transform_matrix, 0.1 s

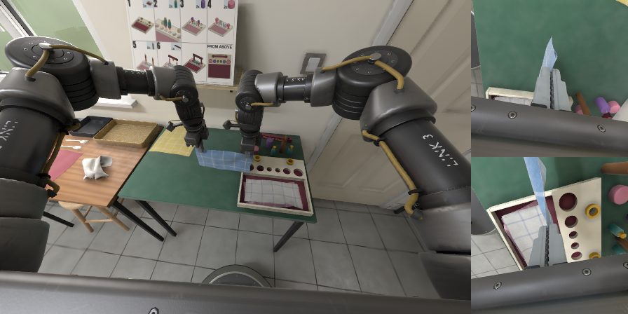R 565 -25 969, 8 -1 -100, 99 -10 8, 2. L 588 175 968, 8 -1 -100, 99 -10 8, 2. Base. Head 3 49. Camera 128 4 1447, 66 3 -75, 5 -100 0
right matrix: 0.103 0.992 0.076 0.565 0.995 -0.102 -0.011 -0.025 -0.003 0.077 -0.997 0.969; gripper: 0.002
left matrix: 0.102 0.992 0.079 0.588 0.995 -0.102 -0.006 0.175 0.002 0.079 -0.997 0.968; gripper: 0.002
base: 0.000 0.000 0.000
head: 0.050 0.849

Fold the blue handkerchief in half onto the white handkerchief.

right matrix: 0.103 0.989 0.102 0.570 0.995 -0.102 -0.018 -0.052 -0.008 0.104 -0.995 0.969; gripper: 0.000
left matrix: 0.103 0.989 0.105 0.592 0.995 -0.102 -0.013 0.147 -0.002 0.106 -0.994 0.968; gripper: 0.000
